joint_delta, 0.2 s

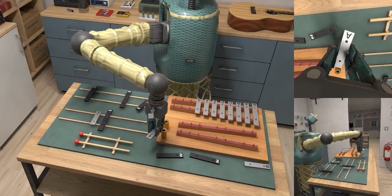R joints 108 44 77 96 103 89 -96, 786 -215 119, 1 0 -100, -56 -83 0, 23. Torso joints 505. Base. Camera 1680 -252 977, -79 0 -61, -1 100 1

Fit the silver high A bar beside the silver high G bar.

R512501494539510494723491 B500500500
